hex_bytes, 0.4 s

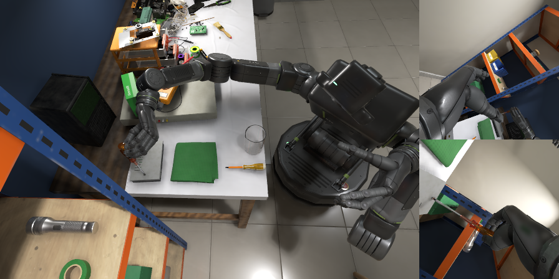R -274 581 314, -68 19 -71, 73 10 -67, 15, tips 15 30 124, 20 60 125, 4 60 124, -12 59 121, -28 57 110. L 252 482 194, -98 -5 22, 22 -8 97, 96, tips 15 12 123, 21 -106 124, 4 -106 125, -13 -107 122, -28 -104 102. Camera 1530, -6 86 51, 100 7 0

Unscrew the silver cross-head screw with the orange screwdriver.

7FB82C810C4587C8C5FF88008008008008008008008008008008008008008008008018037FC800800800000800800800800800800800800800800800800800800800
